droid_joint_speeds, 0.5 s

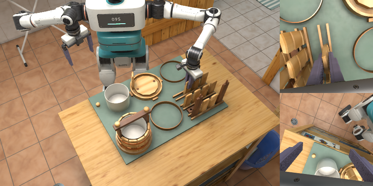R joints 115 49 -81 118 -61 106 31, 340 -190 279, 0 0 -100, -69 73 0, 128. L joints 98 74 -98 105 -88 89 -31, 421 399 96, 0 0 -100, -88 -48 0, 14. Torso joints 385. Base. Camera 1320 127 1282, -58 -1 -81, 2 100 -2

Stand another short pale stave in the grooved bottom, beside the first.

[0.00, 0.00, 0.00, 0.00, 0.00, 0.00, 0.00, 0.00, 0.05, 0.00, 0.04, 0.00, 0.03, 0.08, 0.00, 1.00, 0.000, 0.000, 0.000, 0.000]
